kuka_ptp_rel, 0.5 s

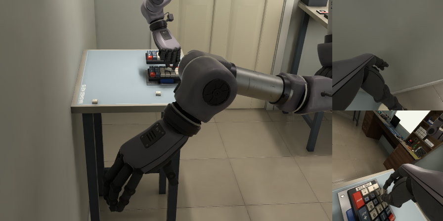R joints -39 48 109 80 -70 -108, 135 -382 66, 1 0 -100, -29 96 0, 3, tips 15 34 124, 21 59 125, 5 45 62, -12 43 56, -28 40 51. L joints 1 25 109 21 -71 8, 487 386 215, 0 0 -100, -100 0 0, 96, tips 15 12 123, 26 -105 124, 5 -106 125, -16 -106 122, -40 -102 103. Torso joints 627. Base. Camera 656 912 700, -32 -80 -51, -94 35 4

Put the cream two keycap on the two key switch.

R: PTP_REL {A1 7.99, A2 -11.91, A3 -2.83, A4 -20.50, A5 -26.29, A6 -27.23}
R: GRIP(0.0)
L: PTP_REL {A1 0.04, A2 -0.10, A3 -0.02, A4 -0.06, A5 -0.02, A6 -0.03}
